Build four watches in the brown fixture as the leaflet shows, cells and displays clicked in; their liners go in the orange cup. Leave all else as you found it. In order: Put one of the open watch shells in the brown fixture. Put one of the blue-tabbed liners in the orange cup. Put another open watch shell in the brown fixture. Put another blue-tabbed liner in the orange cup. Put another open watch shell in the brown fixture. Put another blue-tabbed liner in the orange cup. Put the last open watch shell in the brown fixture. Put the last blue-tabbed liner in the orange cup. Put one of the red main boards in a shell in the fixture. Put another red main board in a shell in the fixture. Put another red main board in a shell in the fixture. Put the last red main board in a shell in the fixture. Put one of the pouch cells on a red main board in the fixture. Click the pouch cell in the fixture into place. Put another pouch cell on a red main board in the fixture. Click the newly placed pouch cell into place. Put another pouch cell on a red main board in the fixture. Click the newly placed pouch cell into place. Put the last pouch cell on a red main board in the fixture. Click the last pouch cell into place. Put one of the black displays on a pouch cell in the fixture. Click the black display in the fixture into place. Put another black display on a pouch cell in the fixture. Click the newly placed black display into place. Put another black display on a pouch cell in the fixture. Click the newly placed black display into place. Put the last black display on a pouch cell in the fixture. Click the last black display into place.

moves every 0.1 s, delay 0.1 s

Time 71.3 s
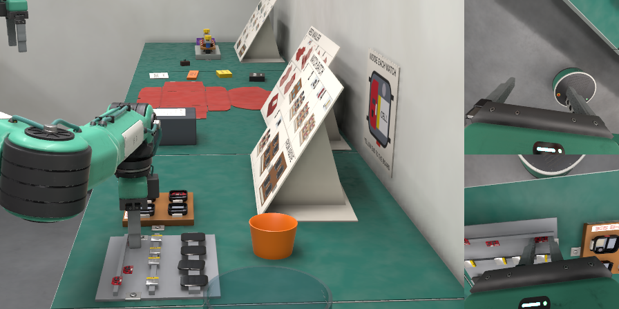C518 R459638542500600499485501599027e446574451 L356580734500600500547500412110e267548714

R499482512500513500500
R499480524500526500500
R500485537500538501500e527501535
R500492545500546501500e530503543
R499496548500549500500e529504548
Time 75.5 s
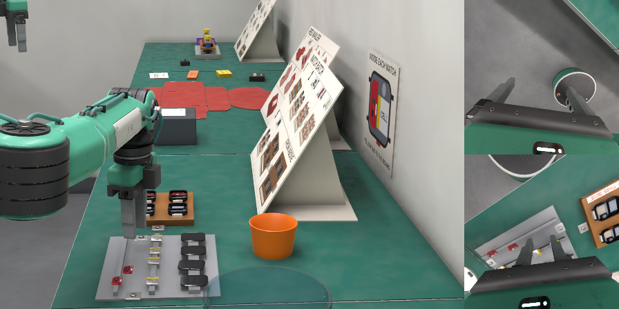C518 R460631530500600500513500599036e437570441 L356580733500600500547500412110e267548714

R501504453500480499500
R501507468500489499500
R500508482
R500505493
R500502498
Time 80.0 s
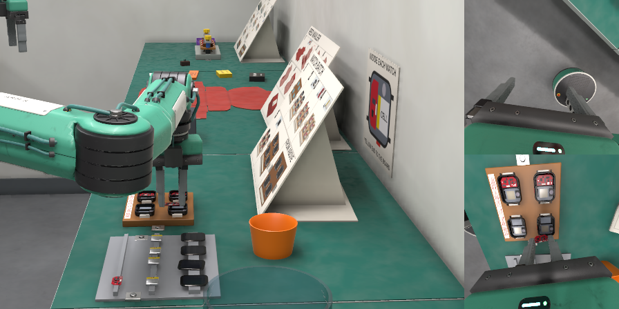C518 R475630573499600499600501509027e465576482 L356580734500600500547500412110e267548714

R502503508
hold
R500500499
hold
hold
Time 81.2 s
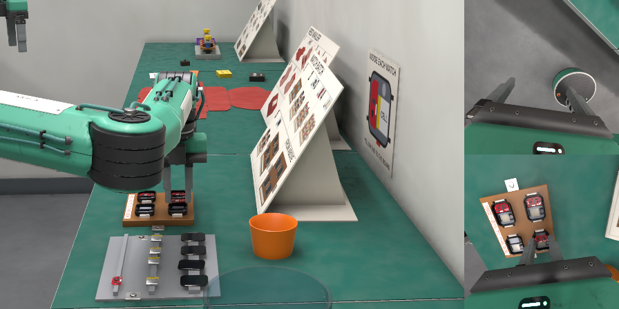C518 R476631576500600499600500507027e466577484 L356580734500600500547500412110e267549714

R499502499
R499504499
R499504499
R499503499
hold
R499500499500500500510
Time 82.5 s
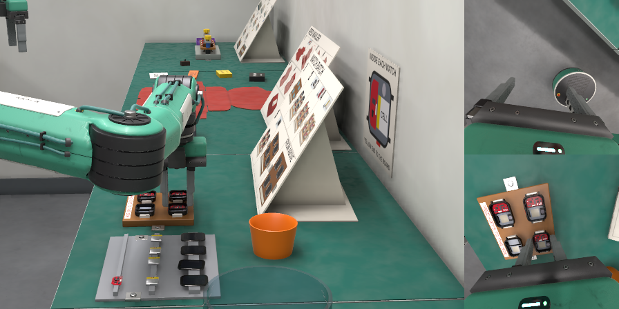C518 R475633576500600499600500507036e466577484 L356580734500600500547500412110e267549714

R494491477500489500500e493492480
R489491458500476500500e484491461
R485495444500464500500e475491447
R484499436500458500500
R484500435500457500500
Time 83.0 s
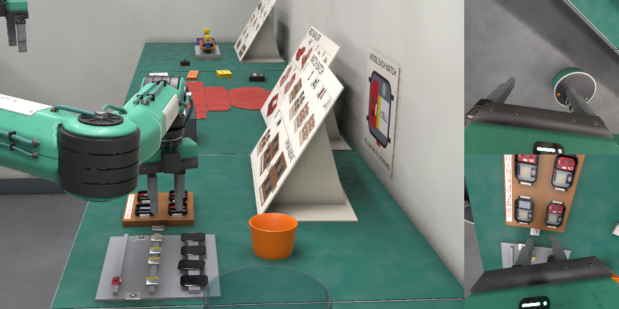C518 R470630554500600499585500553036e455573462 L355580733500600500547499412110e267549714

R484500435500457501500
R483501436500457501500
R483501436500456500500
R483500437500457500500
R484501440500463500500
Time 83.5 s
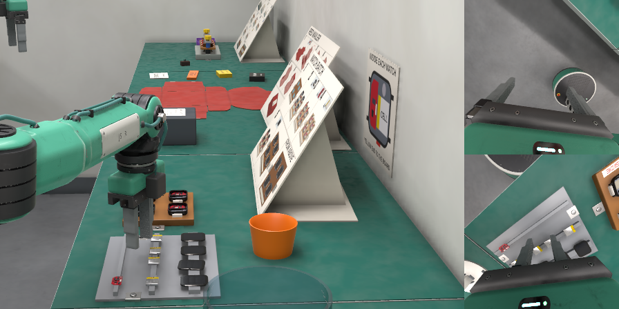C518 R463631523500600500530500596036e434570439 L356580733500600500547499412110e267548714

R486503446500471500500
R490505461500484500500
R494507476500494500500
R498505489
hold
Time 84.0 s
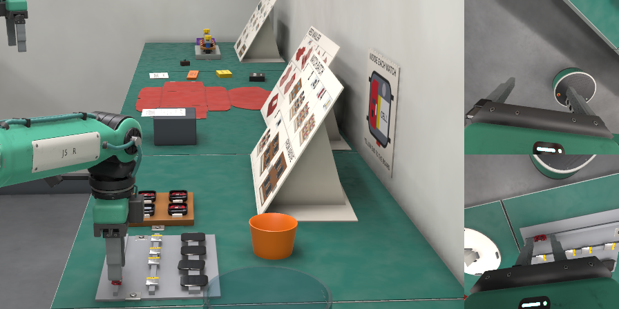C518 R457633502500600500495500600036e409563424 L355580733500600500547500412110e267548714

hold
R499499500
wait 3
R499499501
hold
R499500500
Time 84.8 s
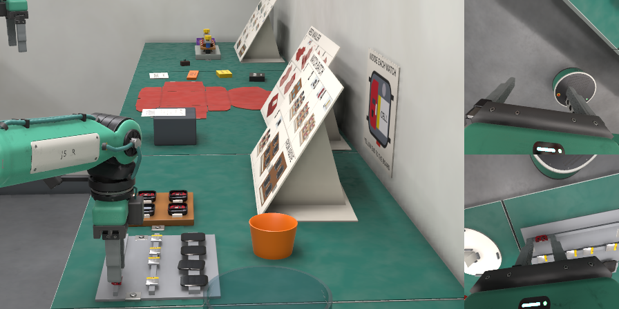C518 R457633502500600499495500600036e409564424 L356580733500600500547500412110e267548714

hold
hold
R500503499
R500506499
R499507498
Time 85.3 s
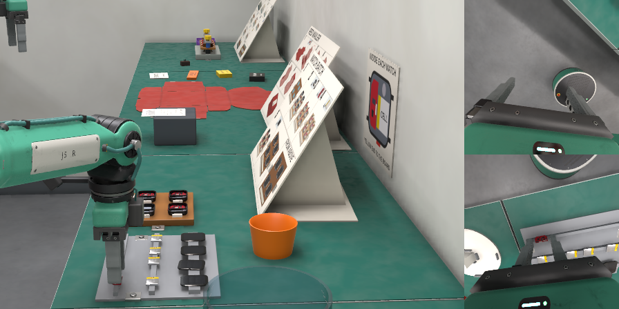C518 R457635502500600499495500600036e410564424 L356580733500600500547500412110e267548714

R499505498
R499503499
hold
hold
R500501500500500500488
hold
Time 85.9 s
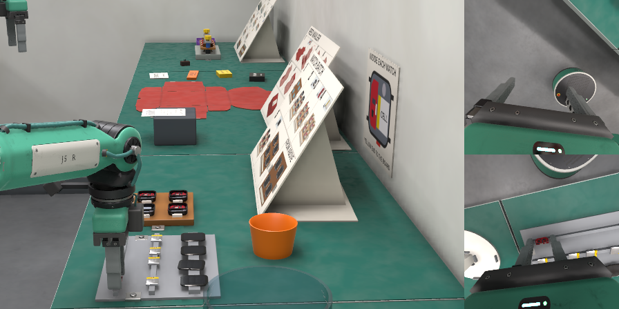C518 R457636502500600499495501600036e410563424 L355580733500600500547500412110e267548714

hold
R499501500
hold
R499501500501499500495
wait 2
R499493506500505500500
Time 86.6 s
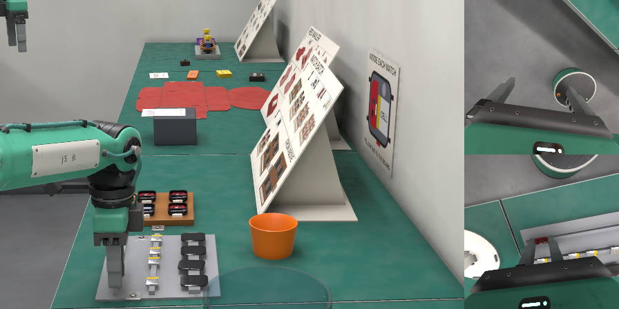C518 R457636502500600499494501600027e410563424 L355580733500600500547500412110e267548714

R500485516500511500500
R501484536500523500500
R501489554500535501500
R502494563500542501500
R502496565500543500500e563512545
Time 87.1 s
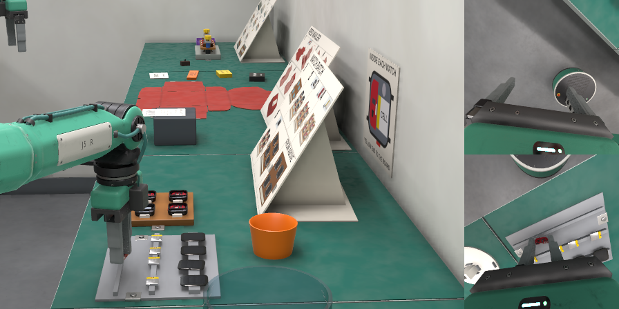C518 R458630519500600499534501594027e429569435 L355580733500600500547500412110e267548714

R501498565500544500500e560509552
R502497564500544500500e555507556
R502498564500544500500
R502498564500542500500
R501499561500536500500
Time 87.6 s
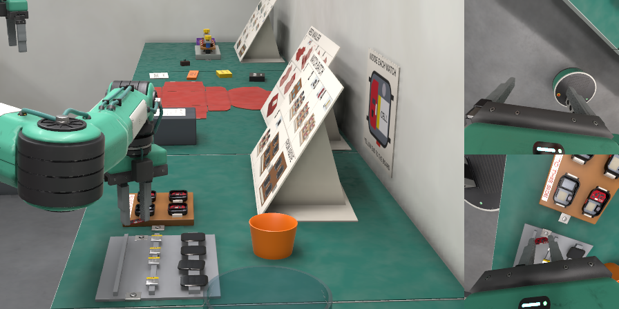C518 R459630554500600499591501541027e457574465 L356580733500600500547500412110e267548714

R501501554500528499500
R501503539501517499500
R500504523
R500503509501501500500
hold
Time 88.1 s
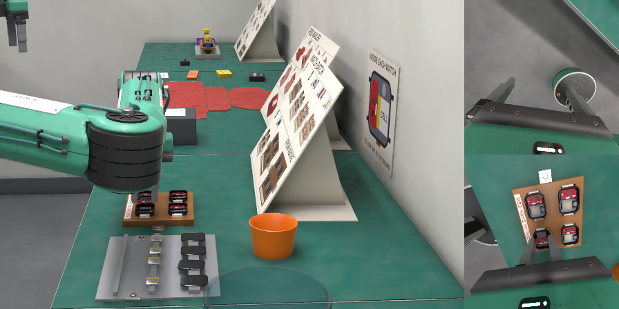C518 R460631576500600499600500508027e466577484 L356580734500600500547500412110e267548714

hold
hold
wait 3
R500499498
hold
hold
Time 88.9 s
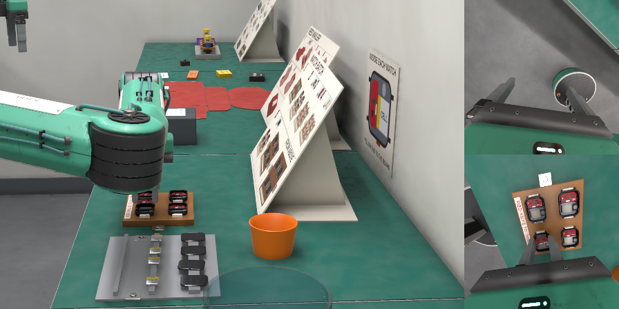C518 R460631576500600499600500508027e466577484 L355580734500600500547500412110e267548714

R499500499
hold
R499502499
R500503499
R500504499
R500503499
hold
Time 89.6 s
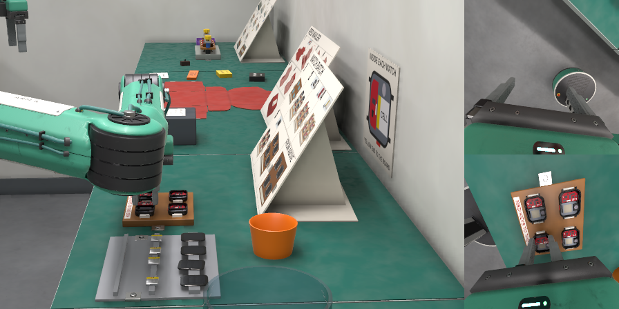C518 R460633576500600499600500508027e465578484 L356580734500600500547500412110e267548714

R499500499500501500510
R499499499500501500509
hold
hold
hold
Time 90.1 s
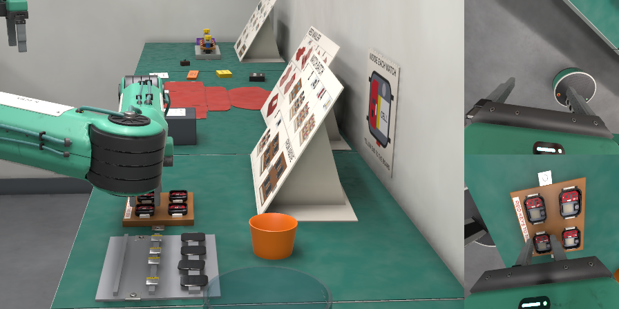C518 R460633576500600499600500507036e465578484 L356580734500600500547500412110e267548714

hold
R502495489
R505491477500501500491
R510492458501502500500e483489460
R514496443501503500500
R515499437500503500500
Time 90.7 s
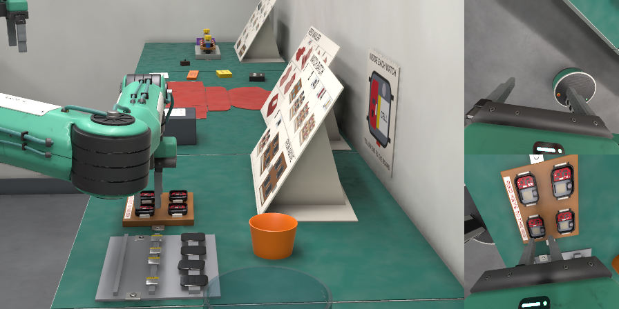C518 R464630560500600500600500505027e458574467 L356580734500600500547499412110e267549714

R513502443500502500500
R509506459
R506507475500501500500
R503504489
hold
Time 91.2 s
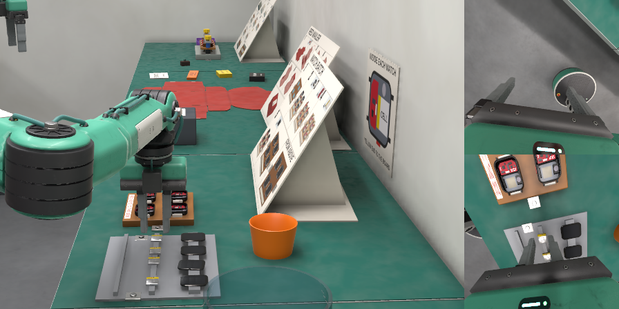C518 R469633542500600500600500502027e448573452 L355580733500600500547500412110e267548714

hold
hold
hold
R499500500
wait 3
R499502500
R500505500500499500500
R500506500
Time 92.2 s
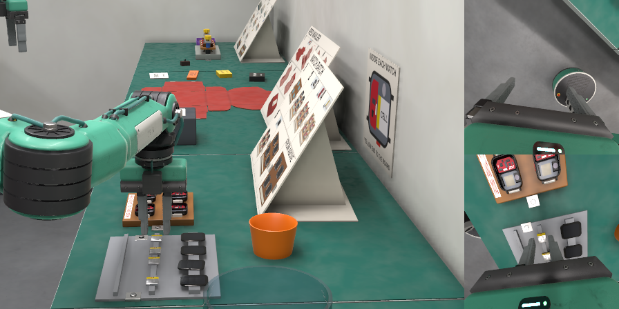C518 R468634542500600500600500502027e447574452 L356580733500600500547500412110e267548714

R500505500500499500500
hold
hold
R500499499500500500488
hold
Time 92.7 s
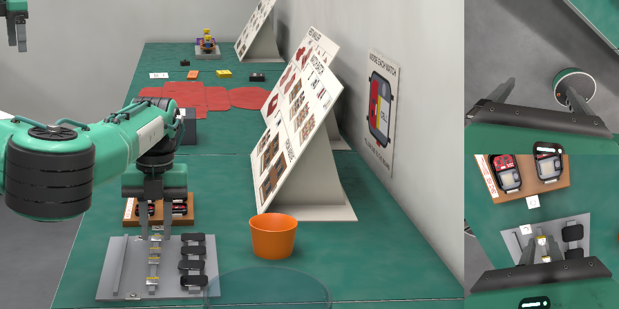C518 R469636542500600499600500504027e448574452 L356580733500600500547500412110e267548714

hold
hold
hold
R499500500500500499495
hold
R499500499500500500500
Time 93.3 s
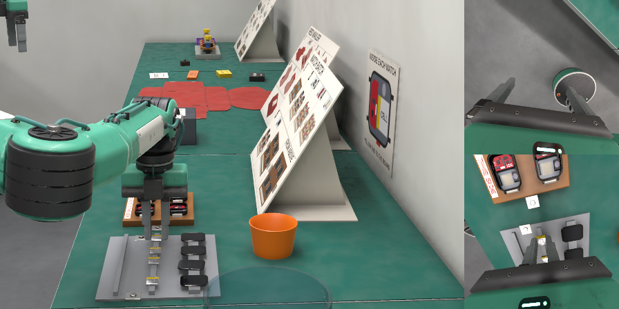C518 R469635542500600499600500504018e448574452 L356580733500600500547500412110e267548714

hold
R500499500
R500493504
R501487511
R502486527500499500500
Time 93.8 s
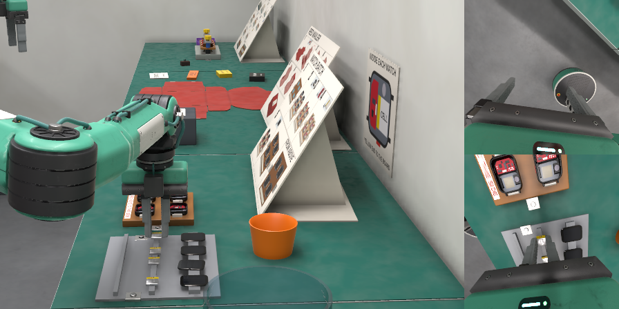C518 R469634543500600499600500504018e448574453 L356580733500600500547500412110e267548714

R504488543e529500540
R506492552500499500500e532500550
R506495555
R505498555500499499500
R506498553500498499500
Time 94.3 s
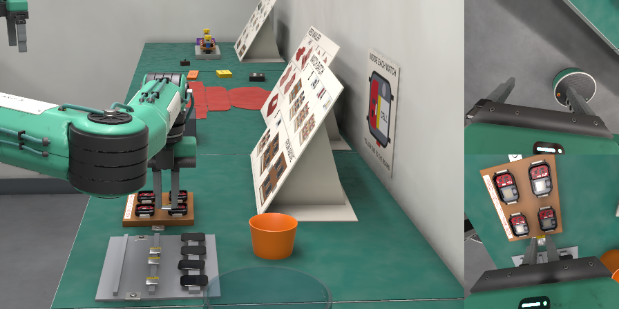C518 R472630571500600499600500505018e464575479 L356580734500600500547500412110e267548714

R506499549
R504501543
R503503530
R501504517
R500502506
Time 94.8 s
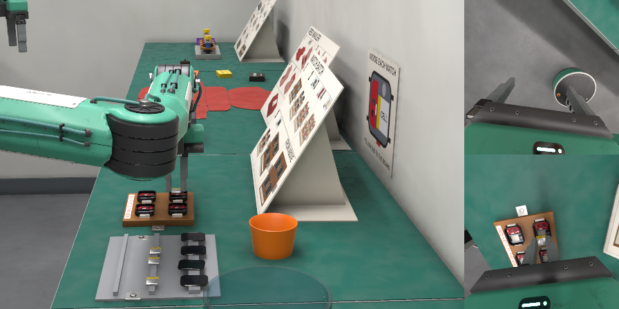C518 R474631590500600498600500507018e469577497 L356580734500600500547500412110e267548714

hold
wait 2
R500500499
hold
R500500498
R501500498
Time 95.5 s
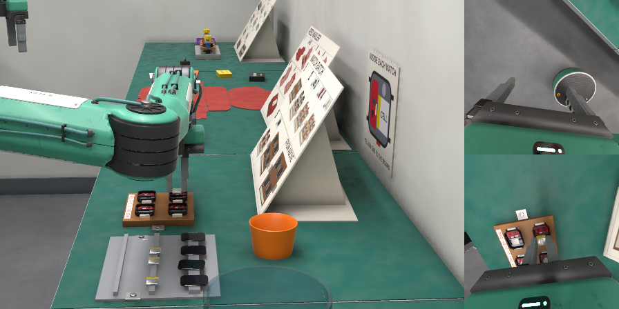C518 R474631591500600499600500507018e470577499 L355580734500600500547500412110e267549714

hold
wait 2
R499501498
R499503498
R499504498501500500500e500499499
R500503499
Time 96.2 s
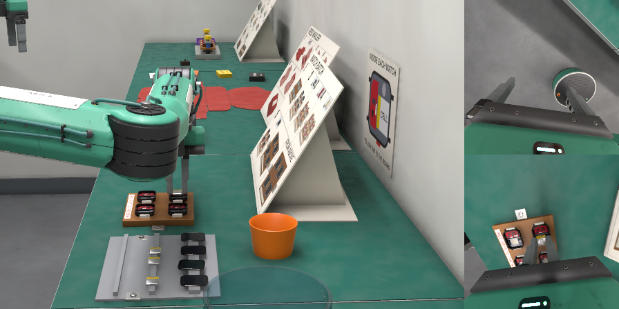C518 R474632591500600499600500507018e469577498 L356580734500600500547500412110e267549714

R500501499
R499500499500500500510
R499499499500500500509
hold
hold
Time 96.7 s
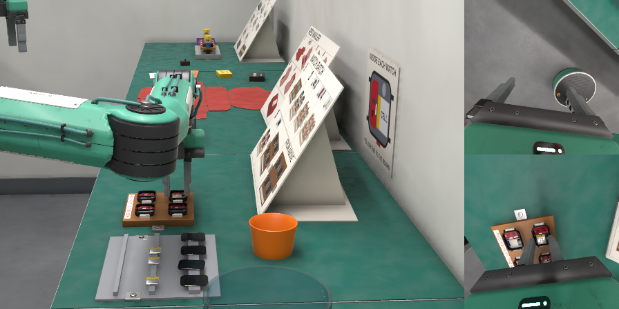C518 R474633591500600499600500507027e469577498 L356580734500600500547500412110e267549714

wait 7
R499499498500500500473
hold
hold
R500499499
R500501499
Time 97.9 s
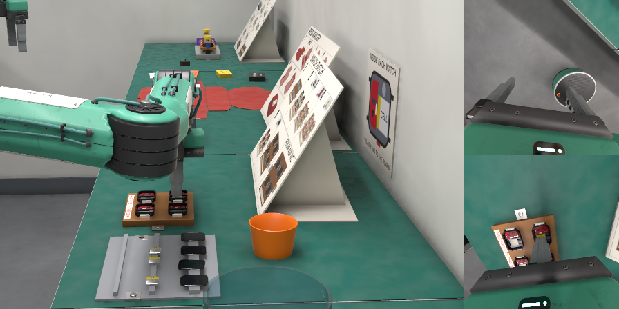C518 R474633591500600499600500507000e469577498 L356580734500600500547500412110e267549714

R500504500
R499508499
R499509499
R499509498
hold
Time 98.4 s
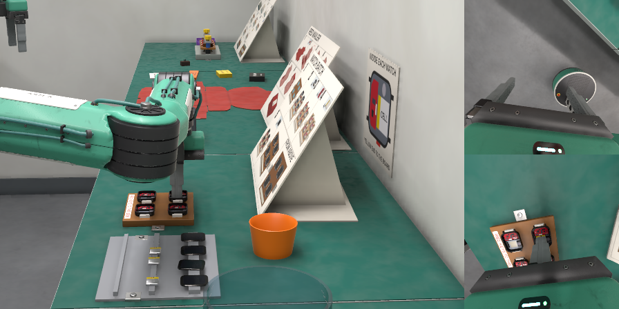C518 R474634591501600500600499507000e469578498 L355580734500600500547500412110e267548714

hold
R499508499
hold
R499503498
R499494498
R498488489
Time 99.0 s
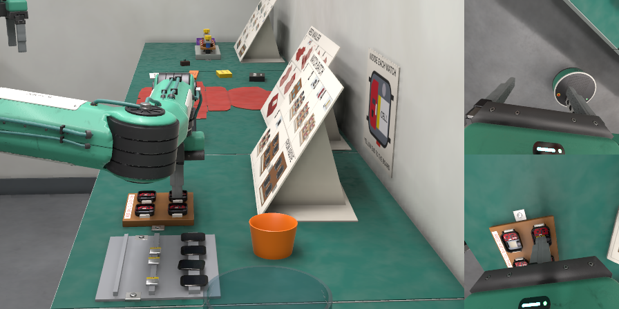C518 R474634591500600499600500507000e469578498 L356580734500600500547500412110e267548714

R497486472
R496490454500500500527
R495496442
R495499437e477494441
R495500436e472493440
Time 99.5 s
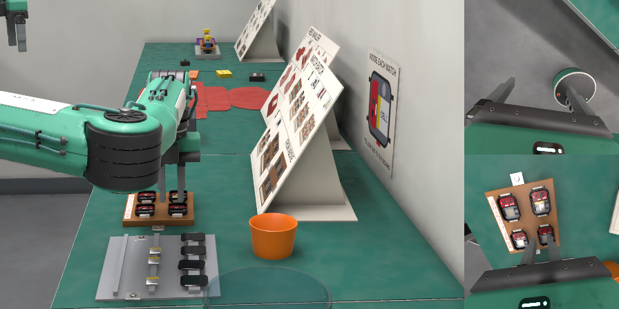C518 R473630571500600499600500507027e465576482 L356580733500600500547499412110e267549714

R495500437e468493443
R495500436
R495501438500501501500
R495502443
R497503454500500500500
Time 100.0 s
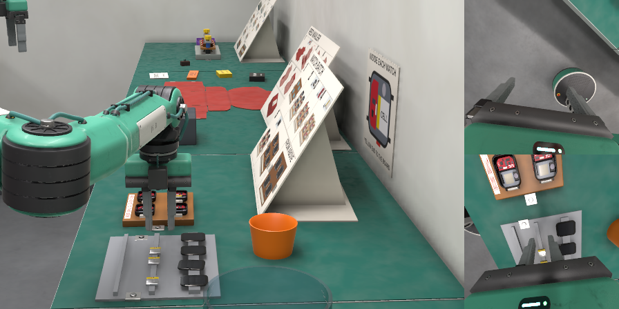C518 R470631538500600500600500506027e447572451 L355580733500600500547500412110e267548714

R498505470
R499505485
R499503494
hold
hold
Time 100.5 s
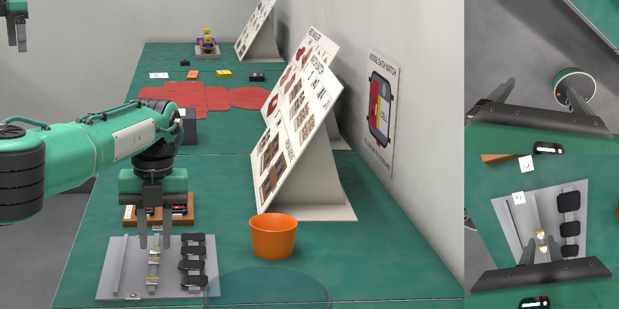C518 R470633526500600499600500506027e436570440 L356580733500600500547500412110e267548714

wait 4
R499500500
hold
hold
hold
R499501503
R499504506500499500500
R499506505
R499506502
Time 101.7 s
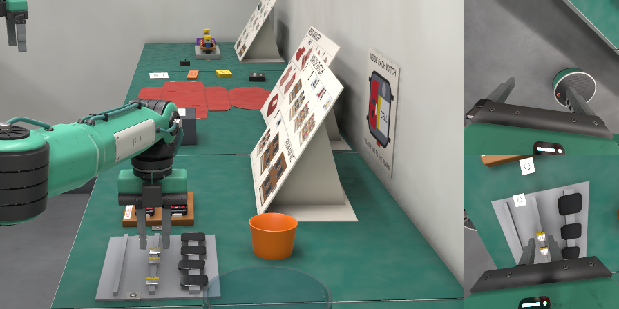C518 R470634528500600499600500507027e438571442 L356580733500600500547500412110e267548714

R499503500
hold
hold
R500500500500500500488
hold
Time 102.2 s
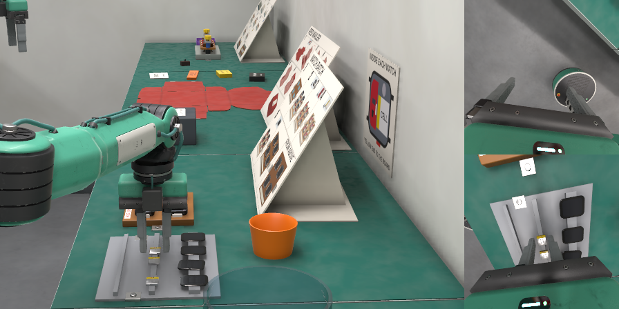C518 R470635529500600499600500507026e438571442 L356580733500600500547500412110e267548714

hold
R499499499
hold
R499499499501500499495
hold
R499499500500500500500
hold
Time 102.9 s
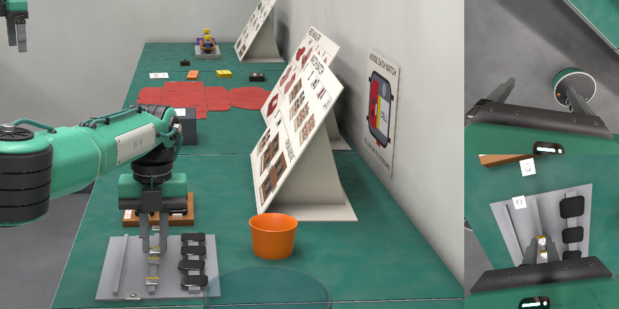C518 R469635529500600500600500507018e438571442 L356580733500600500547500412110e267548714

hold
R498492507
R496485517
R493485537
R490491554e539504541
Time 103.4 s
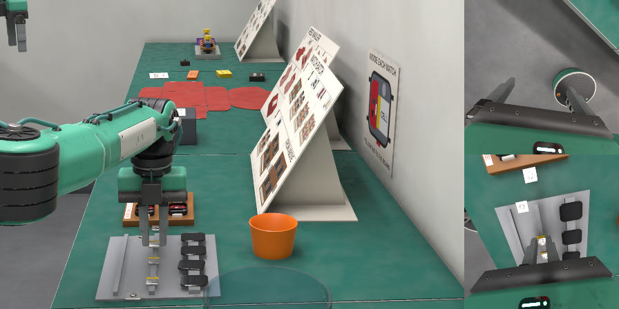C518 R469631534500600500600500507018e443572447 L355580733500600500547500412110e267548714

R488495563
R488496564
R487497564500501500500
R488498564e532506563
R488499561e526503563
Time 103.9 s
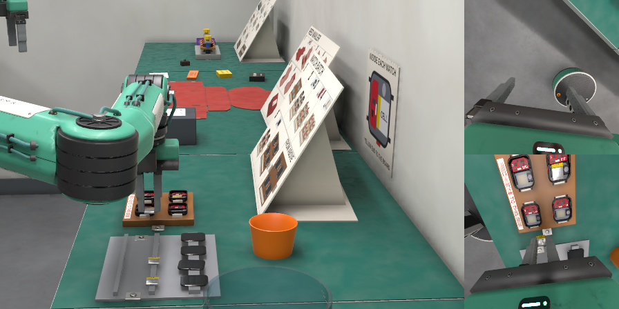C518 R462629568500600499600500506018e464575479 L356580733500600500547500412110e267548714

R489500555
R492502540
R495505523
R498503509
hold
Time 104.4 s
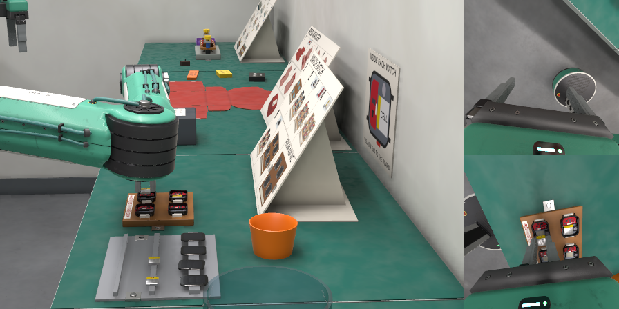C518 R458631590500600499600500506018e469577498 L356580734500600500547500412110e267548714

hold
hold
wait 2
R500500498
R500500497
hold
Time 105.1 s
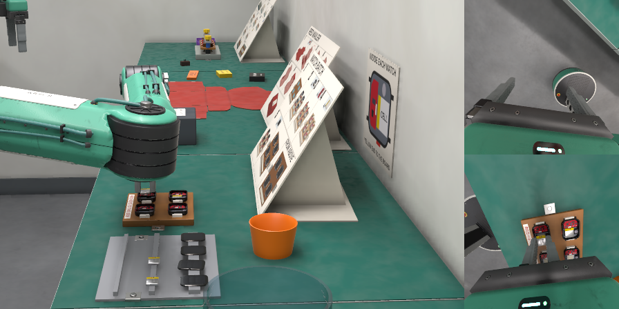C518 R458631590500600500600500506018e469577497 L355580734500600500547500412110e267548714

hold
hold
R500501500
R499503500
R499504499
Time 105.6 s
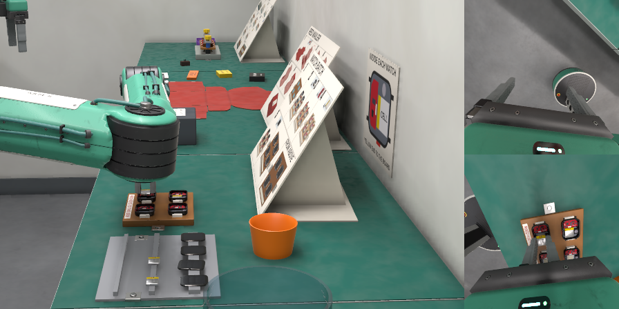C518 R458632590500600500600500506018e469578498 L355580734500600500547500412110e267548714

R499504499
R500502499
R500500499500500500510
R500499499500500500509
hold
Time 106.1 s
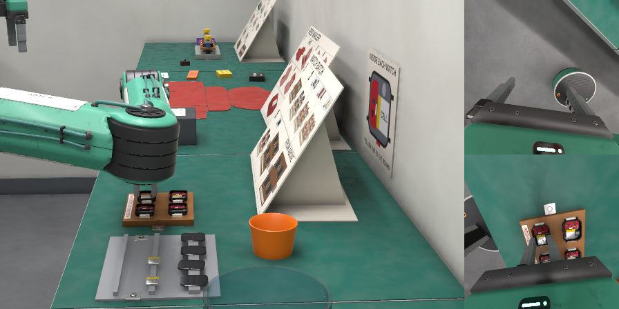C518 R458633590500600499600500506028e469578498 L356580734500600500547500412110e267548714

hold
hold
hold
R499499499500500500473
hold
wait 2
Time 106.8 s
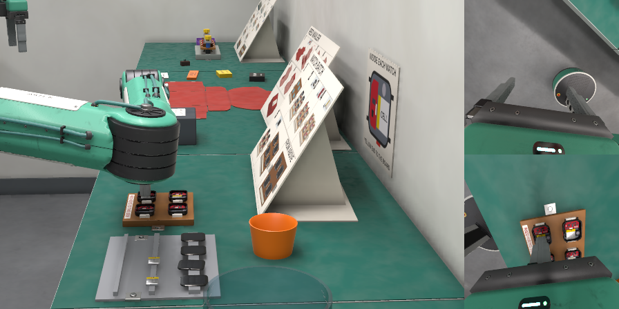C518 R458633590500600499600500506000e469578498 L356580734500600500547500412110e267548714

R500501499
R500505499
R500508499
R500509499
R500509499
hold
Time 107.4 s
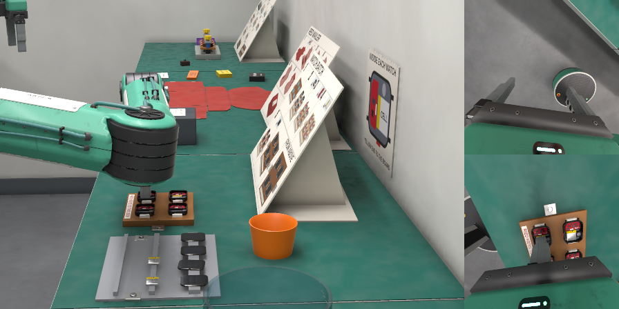C518 R458634590500600499600500506000e469579498 L355580733500600500547500412110e267548714

R500509498
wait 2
R500499498
R500491496
R502486483
R504487466
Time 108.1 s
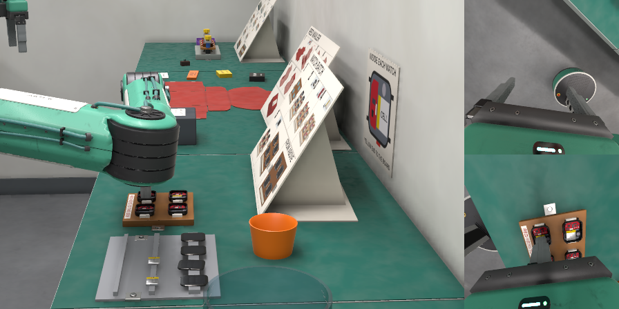C518 R459633589500600499600500506000e469578495 L356580734500600500547500412110e267548714

R506493452e487491452
R508498444501500500527e480492444
R509500441e475494442
R509500440e471495444
R509500441e468495447
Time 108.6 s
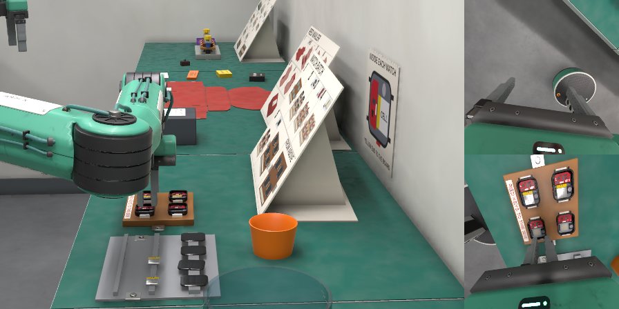C518 R463630562500600500600500506027e458574466 L355580733500600500547500412110e267549714

R509499441e465493451
R509500440e462492454
R509500441e460492457
R508501446e461492462
R507503453
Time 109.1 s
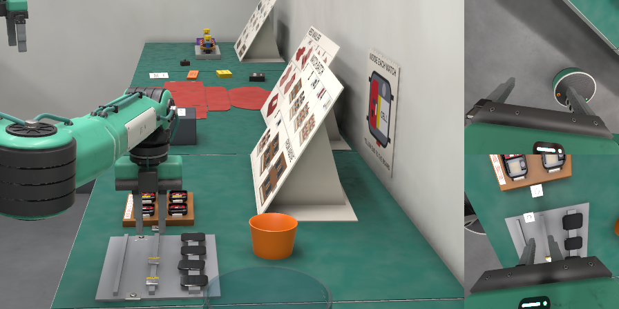C518 R468630531500600500600500507027e437570441 L355580733500600500547500412110e267548714

R505505467
R503506481
R501504492
R500501497
hold
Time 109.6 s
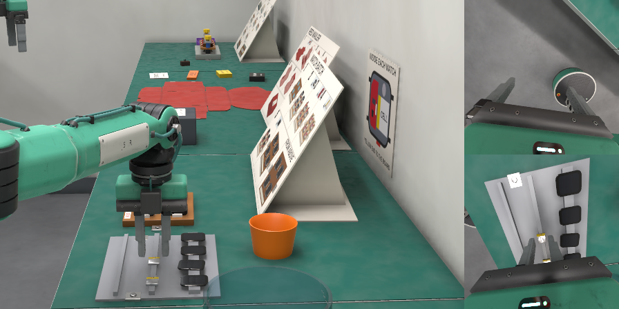C518 R470633519500600500600500507027e430569436 L356580733500600500547500412110e267548714

hold
hold
hold
R499499500
R499499501
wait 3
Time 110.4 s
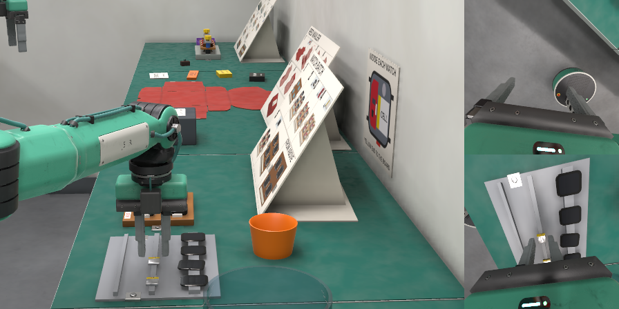C518 R470633519500600499600500507027e430569436 L356580733500600500547500412110e267548714

R499503499500499500500
R499506499500498500500
R499507499500498500500
R499505499
hold
hold
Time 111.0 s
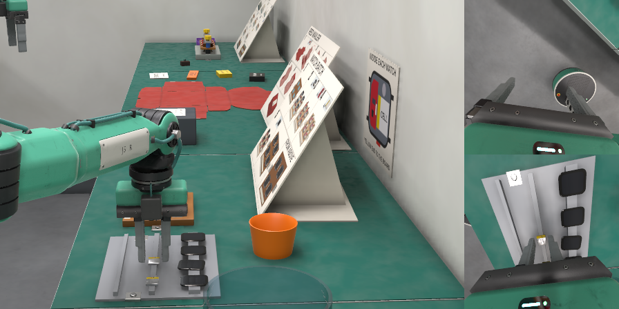C518 R470635519500600499600500509027e430569436 L356580733500600500547500412110e267548714

R500500500500500499488
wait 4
R499499499500500500495
hold
hold
R500493505
